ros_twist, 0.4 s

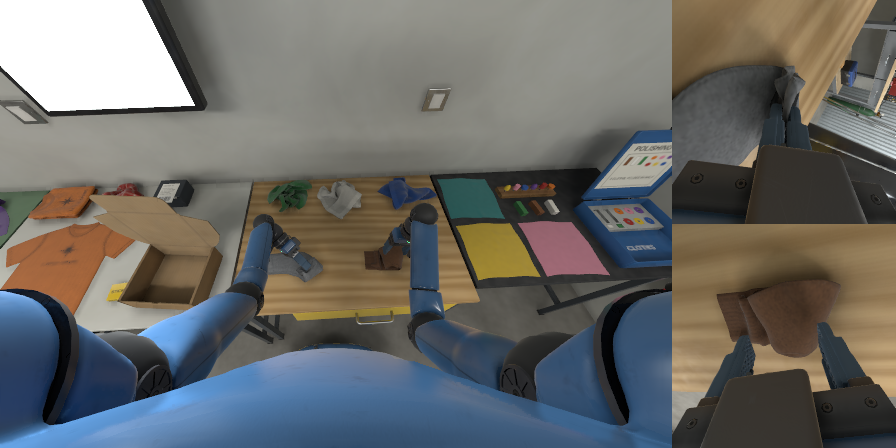R 495 -224 881, -1 17 -98, 6 -98 -17, 68. L 452 116 835, -46 -66 -60, -45 -41 79, 6. Base. Head 0 56. Camera 102 0 1642, 56 0 -83, 0 -100 0

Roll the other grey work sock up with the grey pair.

right_twist: {linear: {x: 0.000, y: 0.000, z: 0.000}, angular: {x: 0.00, y: 0.00, z: 0.00}}
right_gripper: {position: 0.068}
left_twist: {linear: {x: 0.000, y: -0.001, z: -0.004}, angular: {x: -0.03, y: 0.05, z: 0.00}}
left_gripper: {position: 0.006}
cmd_vel: {linear: {x: 0.000, y: 0.000}, angular: {z: 0.000}}
head: {pan: 0.00, tilt: 0.00}
